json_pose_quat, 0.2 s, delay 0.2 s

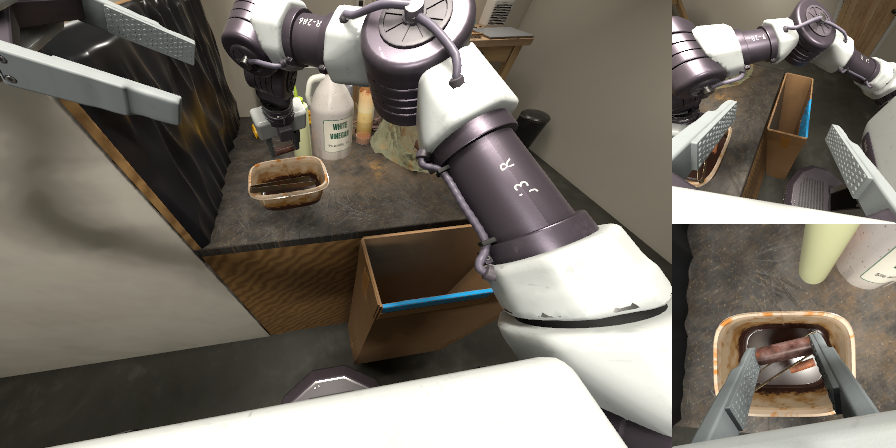R 683 50 140, 40 6 -91, 30 -95 7, 55. L 393 107 406, 13 -88 -46, -99 -9 -11, 104. Camera 131 -9 480, 63 -9 -77, -15 -99 0
{"right": {"position": [0.683, 0.050, 0.140], "rotation": [0.002, 0.966, 0.155, 0.208], "gripper": 0.055}, "left": {"position": [0.393, 0.107, 0.406], "rotation": [0.315, 0.609, -0.598, 0.415], "gripper": 0.104}}

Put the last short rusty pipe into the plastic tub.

{"right": {"position": [0.686, 0.084, 0.091], "rotation": [0.000, 0.964, 0.169, 0.207], "gripper": 0.016}, "left": {"position": [0.394, 0.107, 0.406]}}
